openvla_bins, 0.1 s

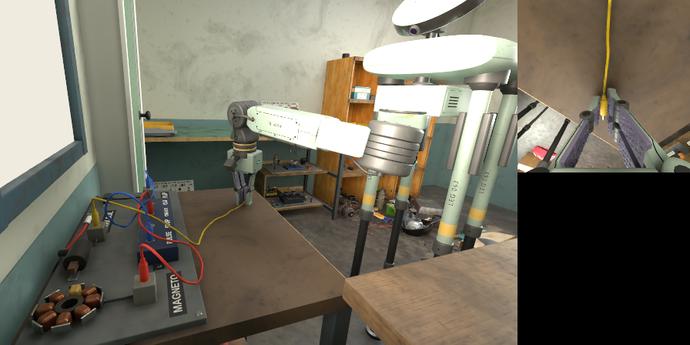R -39 77 788, -1 94 35, -88 -17 45, 10. Base. Camera 310, 5 -96 -27

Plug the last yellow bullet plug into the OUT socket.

127 123 126 126 127 130 0 128 128 128
